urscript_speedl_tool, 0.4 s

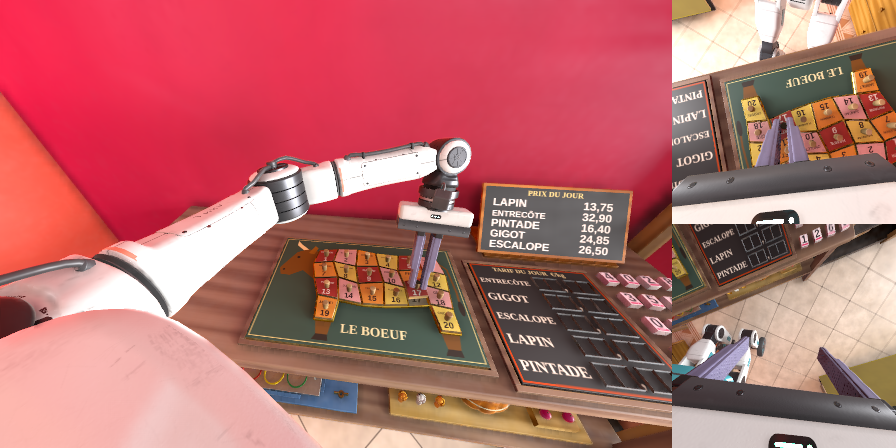R 465 199 -96, 0 100 0, 81 0 -59, 128. L 177 397 308, -8 94 -34, -98 -1 21, 11. Base. Head 36 38. Camera 468, 0 62 79, 100 0 0

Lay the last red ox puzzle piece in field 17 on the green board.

speedl(in_tool([0.000, 0.000, 0.000, 0.00, 0.00, 0.00]), a=5) # right
rq_move(0) # right
speedl(in_tool([0.001, -0.020, 0.009, -0.02, 0.00, 0.09]), a=5) # left
rq_move(254) # left
set_base([0.000, 0.000, 0.000])
set_head([0.00, 0.00])
